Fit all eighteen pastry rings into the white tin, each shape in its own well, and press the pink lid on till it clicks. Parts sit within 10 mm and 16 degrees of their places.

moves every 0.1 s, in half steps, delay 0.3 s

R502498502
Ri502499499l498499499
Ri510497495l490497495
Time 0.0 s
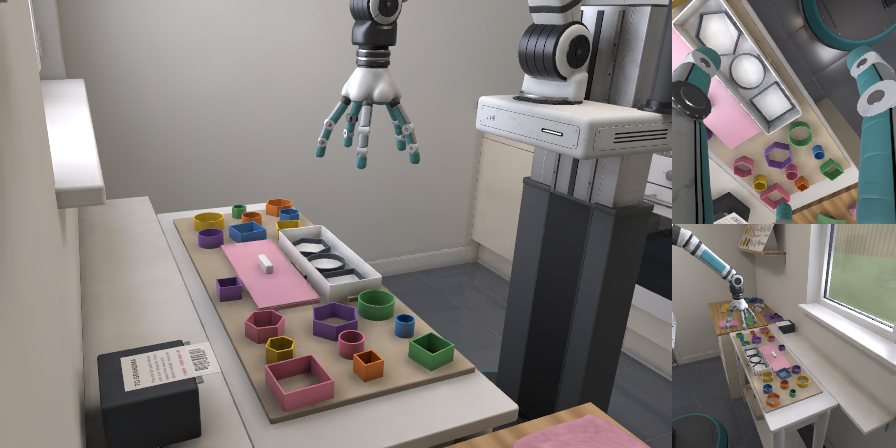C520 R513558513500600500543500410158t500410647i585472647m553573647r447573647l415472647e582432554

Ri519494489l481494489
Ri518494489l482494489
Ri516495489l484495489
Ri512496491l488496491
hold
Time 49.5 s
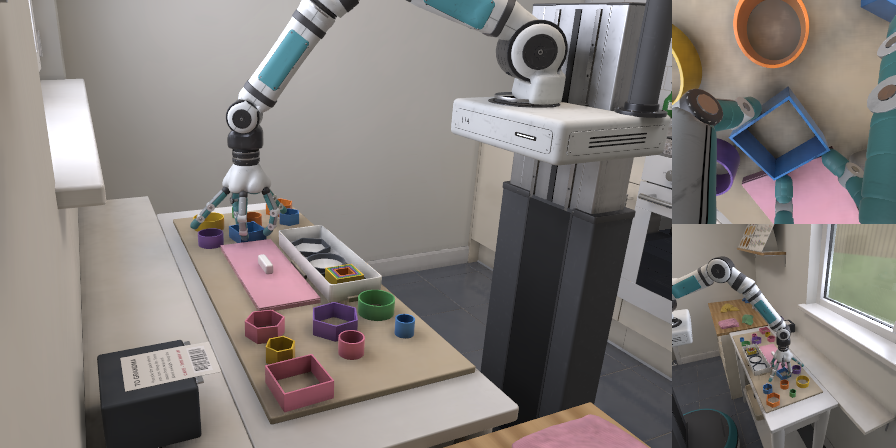C520 R449614559500600500557500418073t500456647i610465632m526536647r473537647l387463629e516475559

Ri501499499l503501503
R502482500m499498499r500499499l504501503
R502454500i499500500l502501502
R509432491i499500501m500497499l502501501
R526420476500504500500l502501502
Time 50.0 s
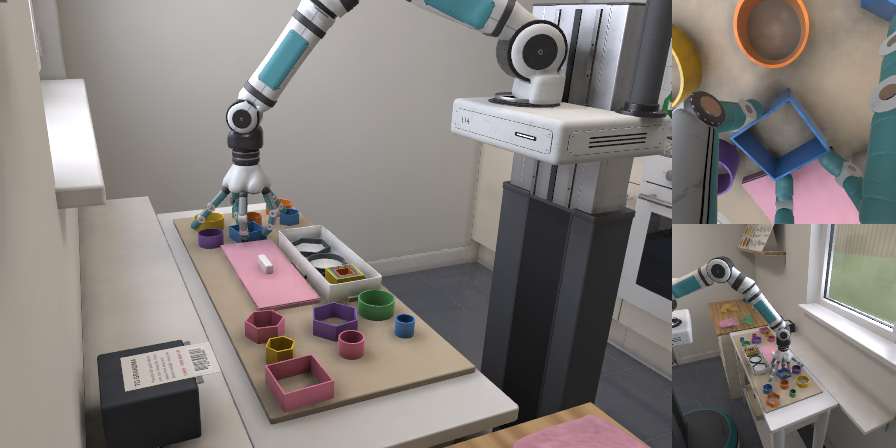C520 R449613559500600500557500418069t500458647i610464632m525535647r475535647l389464631e516475559

R546434454500506500500i498501502
R565466435500506500500i499501500r500498500
R577492423500506500500
R579498419498508500500i499500500
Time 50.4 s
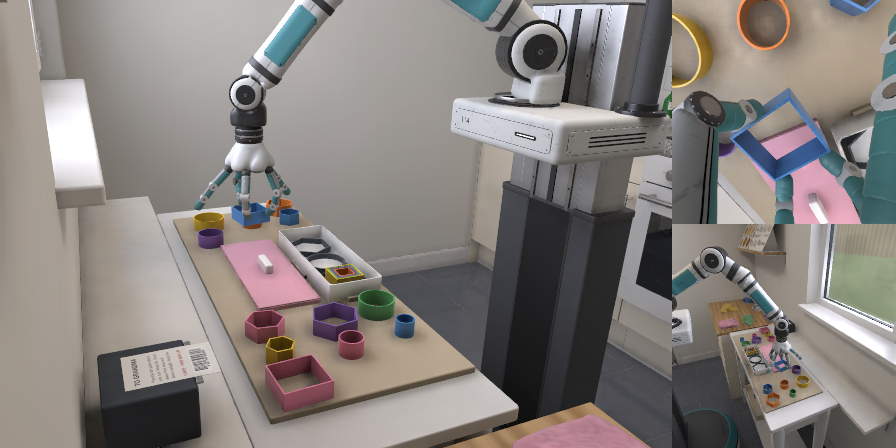C520 R452599555500600500556501417069t500458647i610464632m525535647r475535646l392465633e522465558

R579498419498508500500
R579498421500508498500
R579498421500510498500
R579498421498510500500
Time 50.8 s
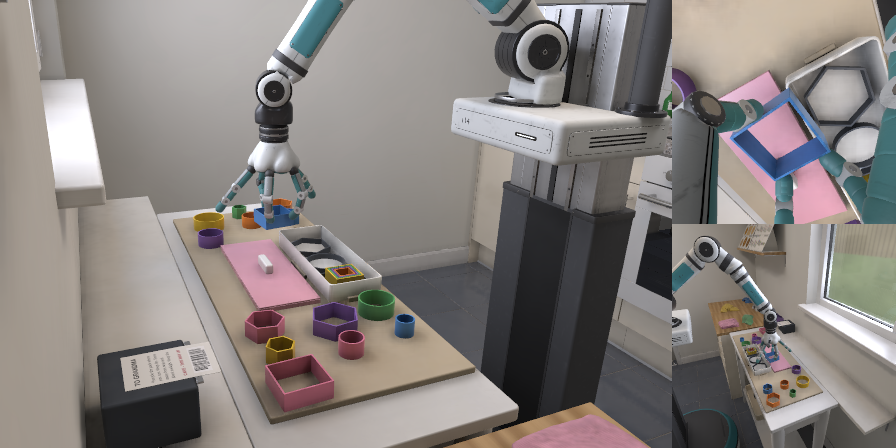C520 R468597538499600500551501414069t500458647i608465633m525535647r475535647l393465634e530455550

R579498421498508500500
R579498421498506500500
R577502423498506498500
R572504426498506498500
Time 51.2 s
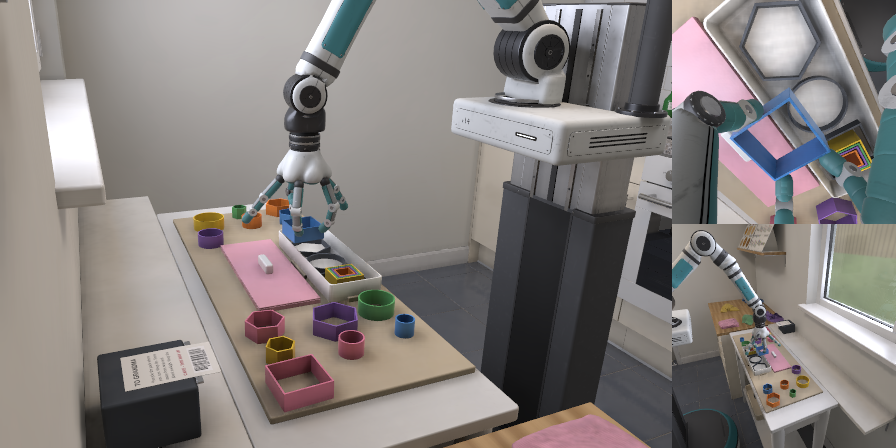C520 R485597521499600500545501411069t500458647i607465634m525535647r475535647l393465634e537450540

R558514442
R538524465500502500500
R519524485
R507512495498500500500
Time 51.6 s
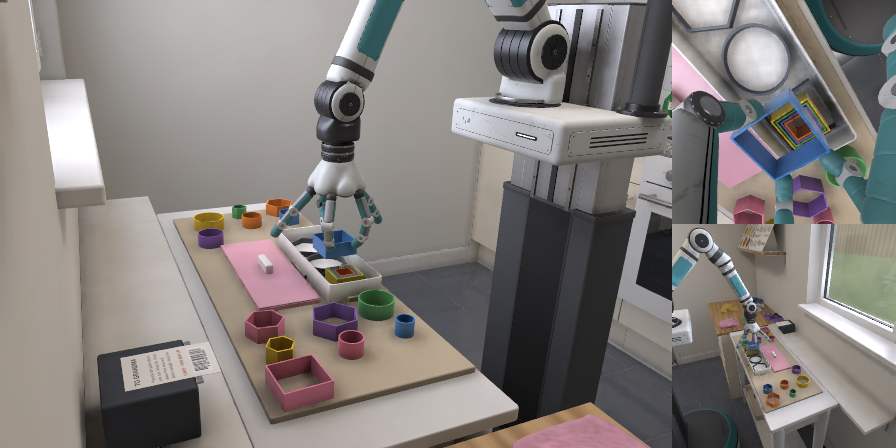C520 R500598504500600500541500409069t500458647i607465634m525535647r475535647l393465634e545447531

hold
hold
hold
hold
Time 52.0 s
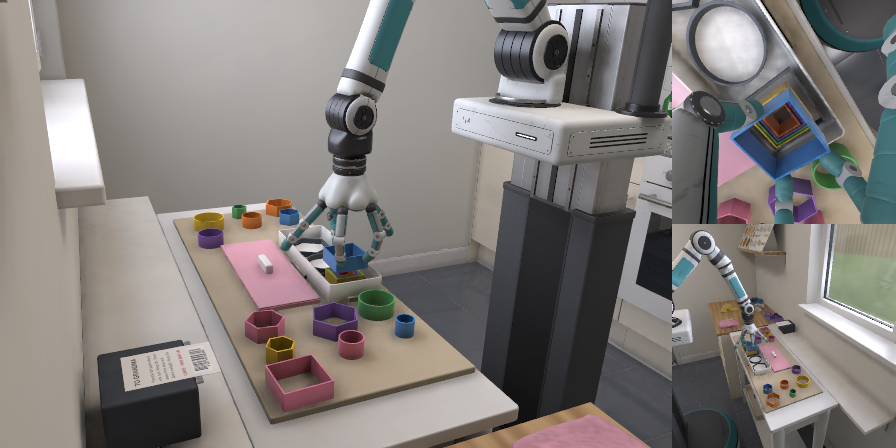C520 R504602500500600500541500409069t500458647i607465634m525535647r475535647l393465634e545449526

R499498504
hold
R499498504
hold
hold
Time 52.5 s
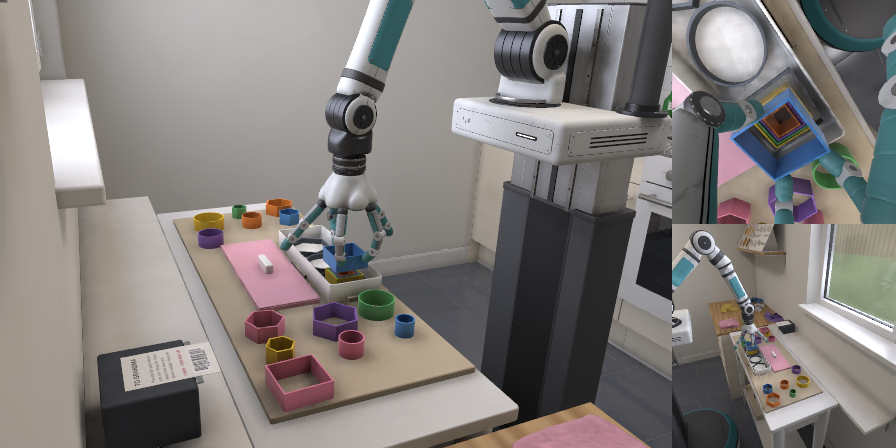C520 R504602500500600500541500409069t500458647i607465634m525535647r475535647l393465634e545449526

hold
R502506502
R502512502502500502500
R500514500
R500512500
R501514504
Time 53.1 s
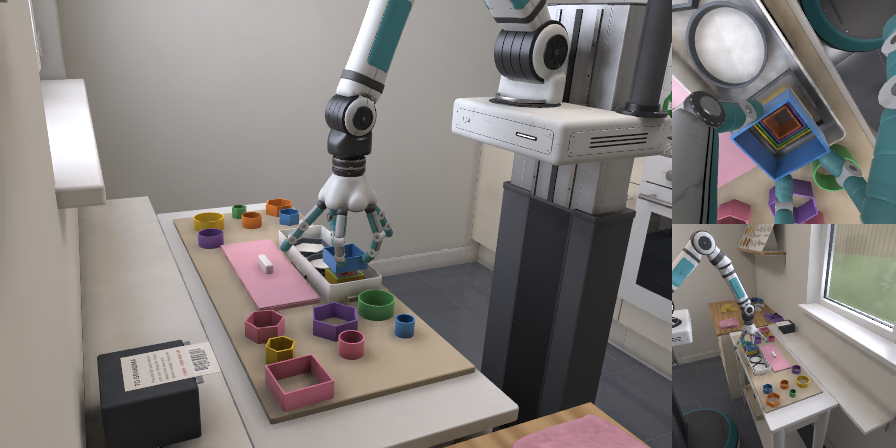C520 R504603500500600500541500409069t500458647i607465634m525535647r475535647l393465634e544450526

R501516504
R502516502
R502516502
R502516502
